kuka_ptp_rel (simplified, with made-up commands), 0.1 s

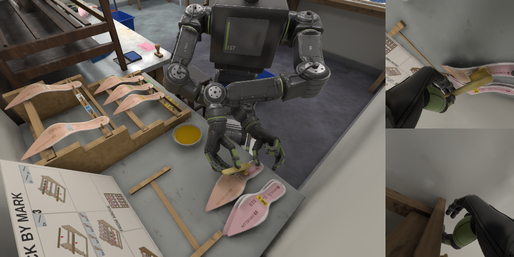R joints 72 4 -112 91 -25 -58 32, 531 145 814, 98 -2 -21, 4 100 7, 41, tips 14 19 124, 24 75 125, 6 74 125, -10 40 66, -21 39 60. L joints 84 2 -94 74 -150 89 155, 620 33 901, 61 77 -20, -47 56 68, 4, tips 14 -40 123, 22 -57 125, 4 -61 125, -14 -61 123, -28 -65 110. Torso joints 329. Base. Camera 924 -16 1387, -65 -16 -75, -23 97 -1

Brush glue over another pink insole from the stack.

R: GRIP(39.9)
L: PTP_REL {A1 0.53, A2 -1.95, A3 0.51, A4 -3.77, A5 0.47, A6 -1.25, A7 -1.53}
L: GRIP(0.0)
